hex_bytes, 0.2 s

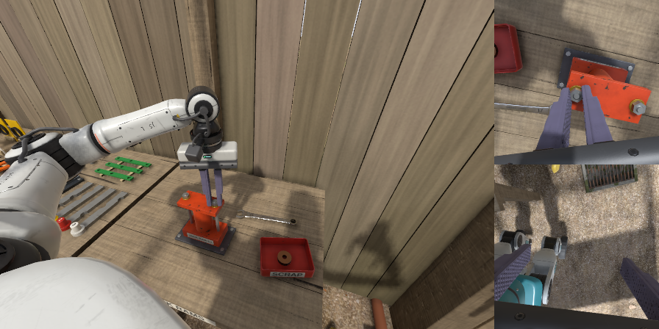R 354 186 -83, 0 100 0, 77 0 -64, 128. L -88 380 391, 0 100 -1, -100 0 -5, 16. Base. Camera 547, 0 56 83, 100 0 0

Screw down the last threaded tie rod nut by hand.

8008008008008008000008008008007FD7FFD94FFF800800800
